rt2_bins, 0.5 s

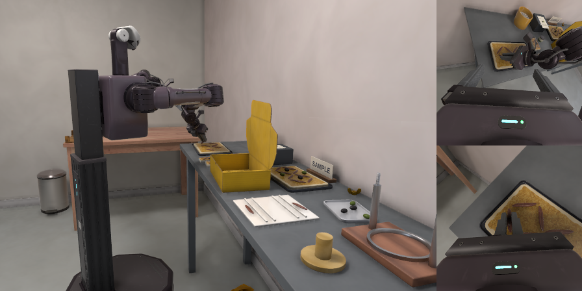R 561 97 48, 63 26 -73, 38 -93 0, 10. L 470 227 233, 42 -66 -62, -65 -70 31, 110. Base. Camera -441 -1415 394, 58 79 -21, 81 -59 1

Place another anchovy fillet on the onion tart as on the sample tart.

0 129 129 119 128 128 127 212 128 128 128 128 128 128 0 128 128 128
